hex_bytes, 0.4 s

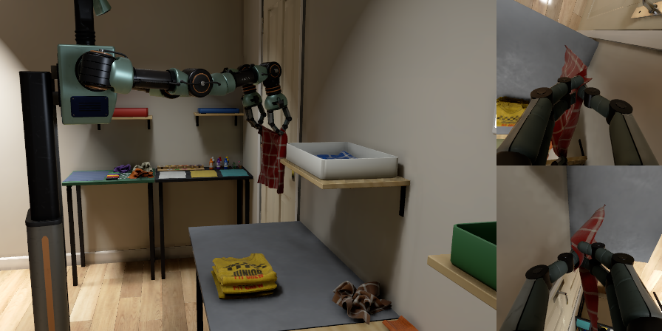R 133 174 1724, 23 96 13, -94 26 -24, 0, tips 0 -5 145, 12 6 146, -12 4 147. L 47 174 1927, 26 96 7, 82 -26 50, 0, tips 0 3 144, 12 -2 147, -12 -2 147. Base. Camera 1413, 0 18 98, 100 -1 0

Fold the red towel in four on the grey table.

82489DA41800800800FFF80080080080080080080080080083476CA39800800800FFF800800800800800800800800800800800800
